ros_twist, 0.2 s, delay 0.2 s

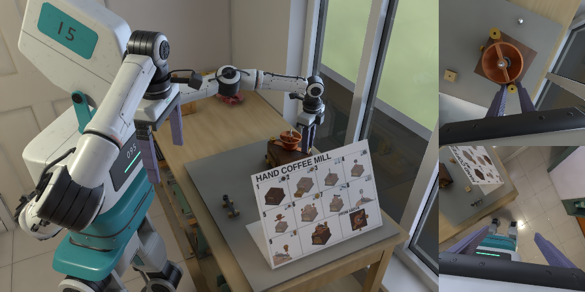R 294 -83 484, 0 0 -100, 0 -100 0, 128. L 580 517 126, 0 0 -100, 37 93 0, 29. Base. Camera 615 -675 1001, -25 76 -60, 96 28 -4

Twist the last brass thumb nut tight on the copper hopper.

right_twist: {linear: {x: 0.000, y: 0.000, z: 0.000}, angular: {x: 0.00, y: 0.00, z: 0.00}}
right_gripper: {position: 0.128}
left_twist: {linear: {x: 0.000, y: 0.003, z: -0.001}, angular: {x: 0.00, y: 0.00, z: -1.00}}
left_gripper: {position: 0.015}
cmd_vel: {linear: {x: 0.000, y: 0.000}, angular: {z: 0.00}}
